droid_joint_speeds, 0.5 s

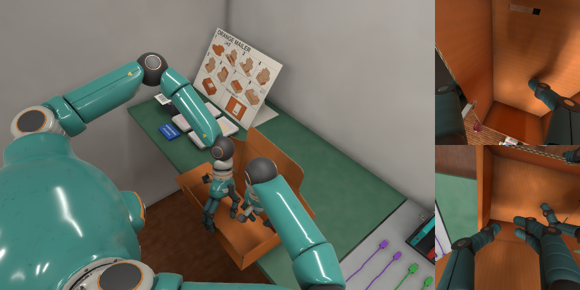R joints 91 64 -66 118 -100 87 152, 464 -159 103, 17 1 -99, -22 98 -3, 21, tips 0 -20 145, 12 18 146, -12 19 146. L joints 119 35 -110 96 -52 40 67, 403 -66 31, -23 -37 -90, 96 6 -27, 81, tips 0 44 144, 12 -53 147, -12 -54 146. Torso joints 434. Base. Camera 84 -443 840, 43 57 -70, 81 -59 2

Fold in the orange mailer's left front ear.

[-0.20, -0.19, -0.20, -0.11, -0.40, -0.22, -0.03, 0.84, 0.000, -0.006, 0.003, 0.000, 0.009, 0.003, 0.000, 0.003, 0.003, -0.01, 0.00, 0.00, -0.01, 0.00, 0.00, -0.01, 0.32, 0.000, 0.000, 0.000, 0.000, 0.000, 0.000, 0.000, 0.000, 0.000, 0.002, 0.000, 0.000, 0.000]
